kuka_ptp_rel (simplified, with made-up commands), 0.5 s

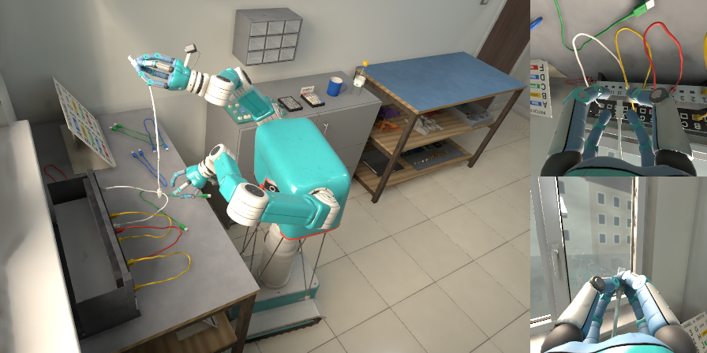R joints 146 16 -87 45 36 -75 -151, 578 21 687, 93 -23 28, 2 -73 -68, 5, tips 0 -1 122, 6 0 124, 0 17 123, -12 0 122. L joints 117 38 -86 114 67 -76 65, 483 1 195, 67 -13 -73, -51 64 -58, 36, tips 0 25 123, 25 0 123, 0 -25 123, -25 0 123. Torso joints 293. Base. Camera 644 985 1164, -34 -68 -66, -93 33 14

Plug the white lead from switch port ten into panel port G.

R: PTP_REL {A1 0.00, A2 0.03, A3 0.00, A4 0.05, A5 0.00, A6 -0.02, A7 0.01}
R: GRIP(0.0)
L: PTP_REL {A1 -1.10, A2 -2.29, A3 -0.68, A4 -9.40, A5 0.77, A6 0.68, A7 -4.95}
L: GRIP(35.4)
